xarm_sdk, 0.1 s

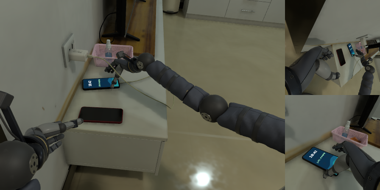R 853 -128 400, 31 44 -84, 91 -39 14, 96, tips 15 -9 124, 21 102 125, 4 103 125, -12 103 122, -28 102 103. L 545 217 567, 22 -92 -32, -73 -37 57, 63, tips 15 -8 125, 21 -85 126, 4 -86 125, -12 -87 122, -28 -88 109. Camera 156 360 983, 55 -56 -62, -66 -74 9
right.set_servo_cartesian([853.2, -128.5, 400.0, 170.8, -31.4, 71.7])
right.set_gripper_position(850)
right.move_thumb(15.0, -8.6, 124.1)
right.move_index(21.0, 102.2, 125.4)
right.move_middle(4.0, 103.1, 125.3)
right.move_ring(-12.5, 103.1, 121.7)
right.move_little(-28.1, 102.0, 103.4)
left.set_servo_cartesian([545.1, 216.8, 567.3, 119.1, -49.2, -9.2])
left.set_gripper_position(558)
left.move_thumb(15.0, -7.8, 124.5)
left.move_index(20.8, -85.5, 125.5)
left.move_middle(4.2, -86.2, 125.3)
left.move_ring(-12.3, -86.6, 121.5)
left.move_little(-27.7, -88.0, 109.4)

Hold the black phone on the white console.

right.set_servo_cartesian([853.3, -128.4, 395.8, 170.9, -31.4, 71.7])
right.move_index(21.1, 101.7, 125.2)
right.move_middle(4.0, 102.9, 125.3)
right.move_ring(-12.5, 102.7, 121.6)
right.move_little(-28.1, 102.4, 103.2)
left.set_servo_cartesian([545.0, 216.7, 567.2, 119.1, -49.3, -9.3])
left.move_thumb(15.3, -7.4, 124.5)
left.move_index(20.9, -85.2, 125.5)
left.move_middle(4.1, -86.5, 125.2)
left.move_ring(-12.4, -87.1, 121.5)
left.move_little(-27.9, -87.6, 109.2)
